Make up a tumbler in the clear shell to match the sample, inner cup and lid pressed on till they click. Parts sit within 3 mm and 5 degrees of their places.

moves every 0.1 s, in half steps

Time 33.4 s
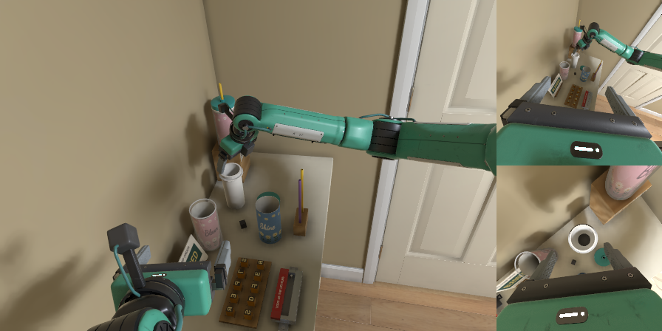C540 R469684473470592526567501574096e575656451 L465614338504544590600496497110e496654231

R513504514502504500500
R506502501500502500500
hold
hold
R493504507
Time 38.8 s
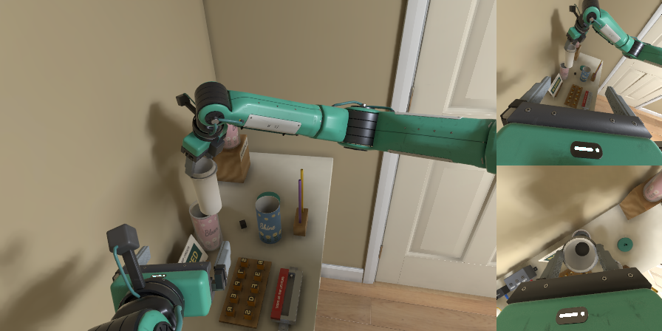C540 R451653435468592523558499582066e554639441 L465614338504544590600496497110e496653231

R472508522498498500500
R470512524
R473508521500500500500
R483506515
R493514507
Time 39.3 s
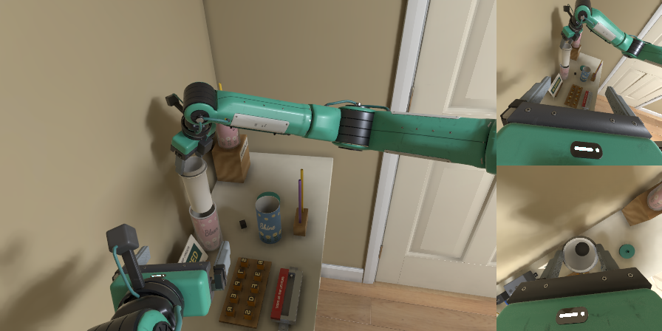C540 R444656440469592522557500582066e550636438 L465614338504544590600496497110e496653231

R500526502
R502530500
R502526500
R502514500
hold
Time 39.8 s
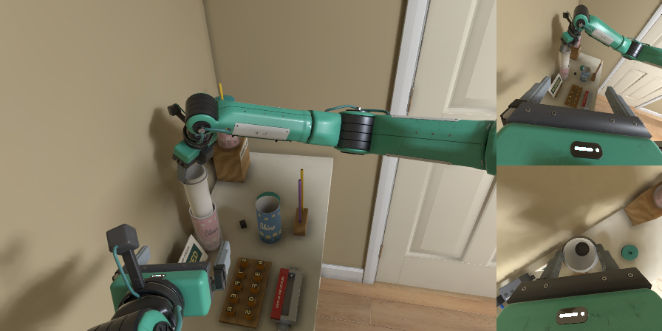C540 R444663441468592522557500582066e551639438 L465614338504544590600496497110e496653231

hold
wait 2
R504518499
R504542497
R504568497
R502584498
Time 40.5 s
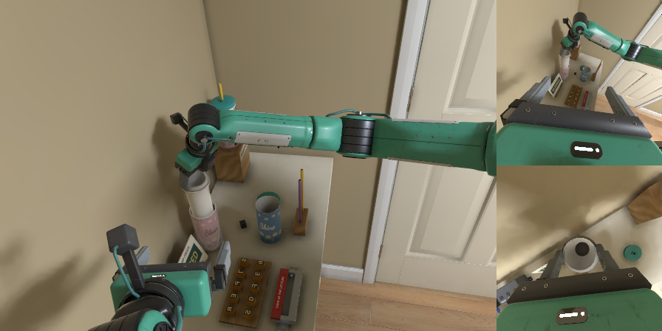C540 R444671440468592522557500582066e552643437 L465614338504544590600496497110e496653231

R504592499
R504582497e505540483
R504560497
R504544497
R502536500
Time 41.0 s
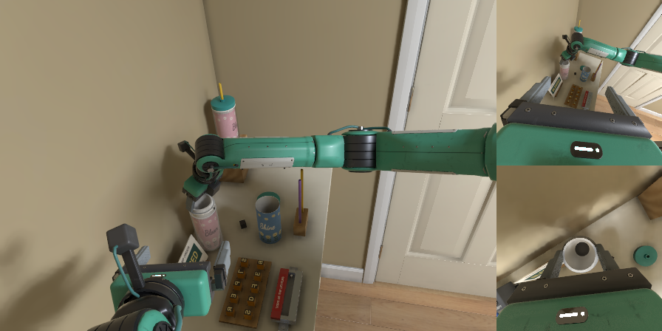C540 R444691440468592522557500582066e555652435 L465614338504544590600496497110e496653231

R500534502
R500534502498500498500
R501544504
R499546504497500496500
R501540504
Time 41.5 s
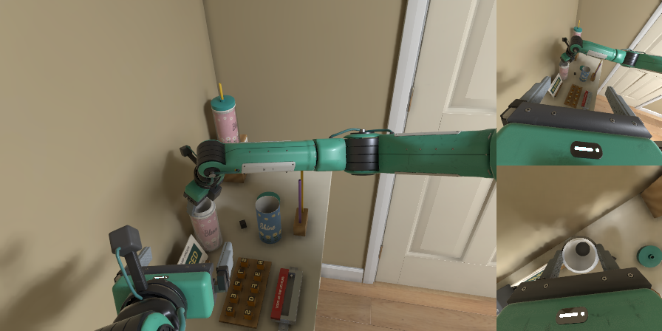C540 R444694440468592523558500582067e554653434 L466614337504544590600497497110e496653231

R502520502
R502504502498498498500
R504488501
R506476499
R506474497500500502500
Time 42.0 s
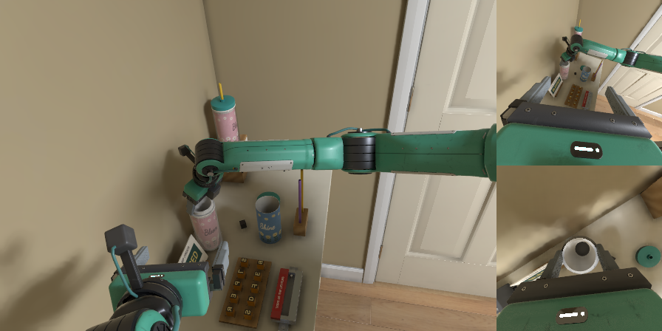C540 R444693440469593522557500582066e555652435 L464615338504544590600496497110e496654231

hold
hold
hold
hold
hold
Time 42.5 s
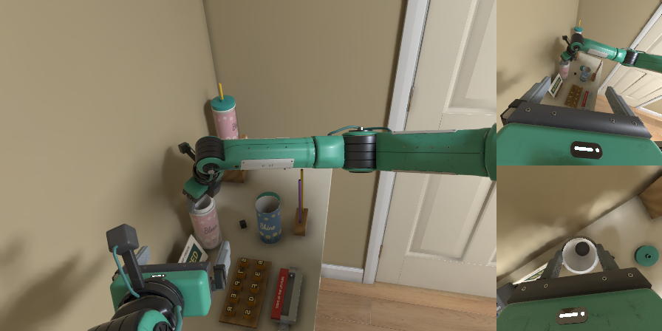C540 R444692440468592522557500582066e555652435 L465614338504544590600496497110e496653231

hold
R504502499
R504508499
R502512500
R502512500500500500529
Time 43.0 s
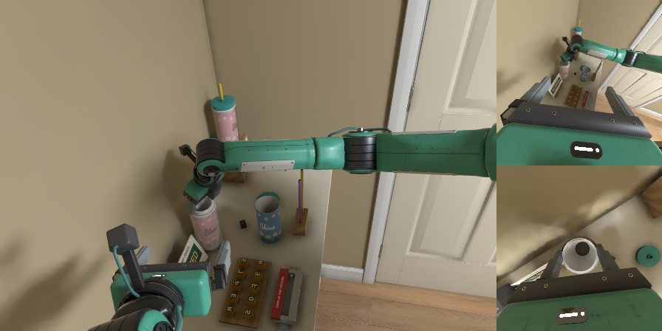C540 R444694440468592522557500582070e555653435 L465614338504544590600496497110e496653231

hold
hold
hold
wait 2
R502480500
R504462499
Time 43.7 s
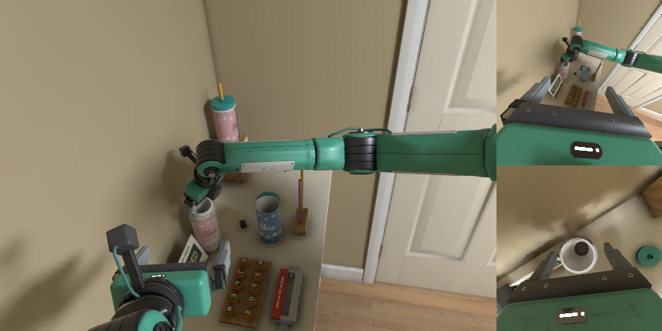C540 R444693440468592522557500582095e555653435 L465614338504544590600496497110e496653231

R509452504500496500500
R518456511500494500460
R528468519500492500460
R539484525500488500460
R554498537500482502500
